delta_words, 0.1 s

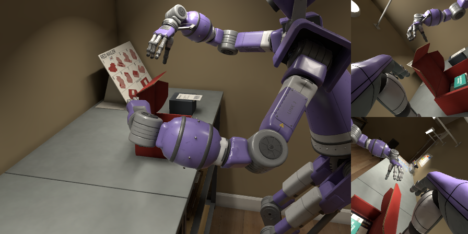R -57 271 1259, -24 92 -32, -26 -37 -89, 96, tips 15 -12 123, 21 106 124, 4 107 125, -13 107 122. L -108 397 922, -20 74 64, 12 67 -73, 96, tips 15 12 123, 21 -101 126, 4 -106 125, -12 -107 121. Base. Camera 1385, 0 37 93, 100 0 0

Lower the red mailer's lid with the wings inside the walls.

R left 4 down 21 away 28 tipnear 7 cw 2 tipleft 3t500503502i500498501m500497500r500497500 L left 12 up 20 away 36 tipaway 1 cw 4 tipleft 1 close 2t500494501i500501500m500502500r500504500 B500500500
